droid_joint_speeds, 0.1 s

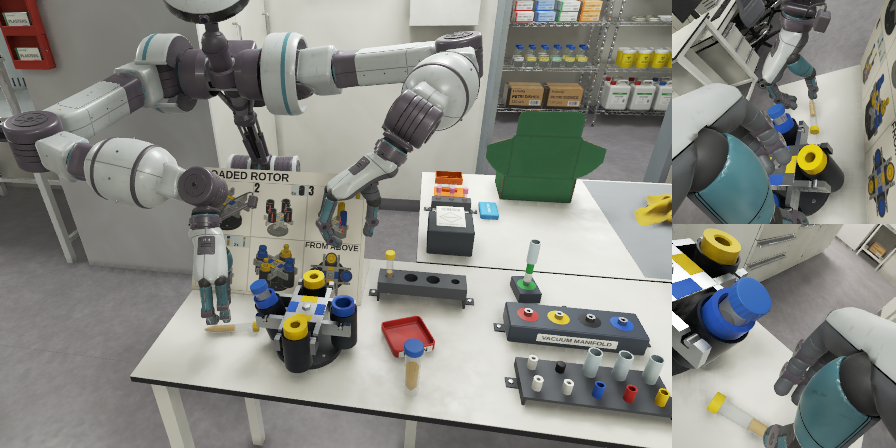R joints 112 14 -97 96 -134 71 -100, 743 187 72, 1 3 -100, 98 21 1, 32, tips 21 32 153, 30 84 155, 6 84 155. L joints -21 103 47 99 126 -60 -52, 660 448 223, 1 0 -100, -47 88 0, 51, tips 22 -22 153, 30 -93 154, 5 -93 155. Torso joints 424. Base. Camera 1454 550 698, -86 -14 -50, -15 99 -3

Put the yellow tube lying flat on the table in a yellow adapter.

[-0.09, -0.01, -0.02, -0.02, -0.14, 0.01, 0.19, 0.73, 0.000, 0.000, 0.000, 0.000, 0.000, 0.000, 0.000, 0.000, 0.000, 0.00, 0.00, 0.00, 0.00, 0.00, 0.00, 0.00, 0.57, 0.000, 0.000, 0.000, 0.000, 0.000, 0.000, 0.000, 0.000, 0.000, 0.000, 0.000, 0.000, 0.00]
